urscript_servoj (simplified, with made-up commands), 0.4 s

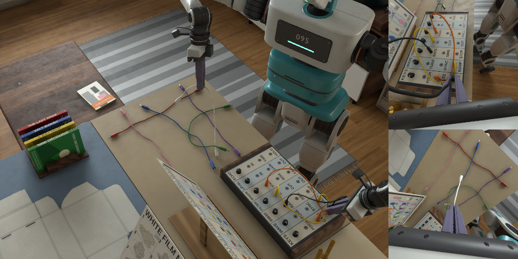R joints 119 75 -106 130 -79 80 -53, 374 -257 248, 18 18 -97, -93 -28 -23, 2. L joints 67 71 -83 85 115 -71 -88, 440 341 78, -3 -50 -87, -100 7 -1, 11. Torso joints 381. Base. Camera 1320 452 1325, -53 -41 -75, -62 79 0
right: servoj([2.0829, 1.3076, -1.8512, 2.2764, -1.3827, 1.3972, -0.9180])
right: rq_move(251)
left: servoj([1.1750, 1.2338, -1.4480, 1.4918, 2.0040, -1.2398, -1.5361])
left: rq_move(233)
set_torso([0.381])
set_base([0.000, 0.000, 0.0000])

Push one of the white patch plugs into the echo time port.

right: servoj([2.2296, 1.3424, -1.7576, 2.2033, -1.1728, 1.4293, -1.2331])
right: rq_move(255)
left: servoj([1.1741, 1.2326, -1.4495, 1.4921, 2.0010, -1.2371, -1.5349])
left: rq_move(255)
set_base([0.000, 0.000, -0.0001])
